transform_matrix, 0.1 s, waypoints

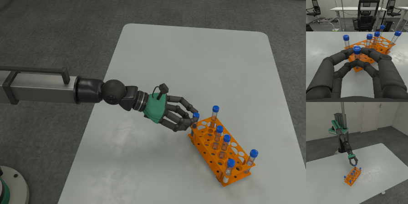R 759 762 93, 65 67 -36, 73 -69 2, 14, tips 18 -14 146, 18 16 146, -18 6 144, -18 -5 144. Camera 1133 323 745, -55 43 -72, 61 79 0
matrix: 0.233 0.727 0.645 0.759 0.276 -0.686 0.673 0.762 0.932 0.022 -0.361 0.093; gripper: 0.014; thumb: 0.018 -0.014 0.146; index: 0.018 0.016 0.146; middle: -0.018 0.006 0.144; ring: -0.018 -0.005 0.144

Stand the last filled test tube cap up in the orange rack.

matrix: 0.239 0.728 0.642 0.758 0.284 -0.685 0.671 0.760 0.928 0.022 -0.371 0.093; gripper: 0.001; thumb: 0.018 -0.015 0.146; index: 0.018 0.017 0.146; middle: -0.018 0.007 0.144; ring: -0.018 -0.006 0.144
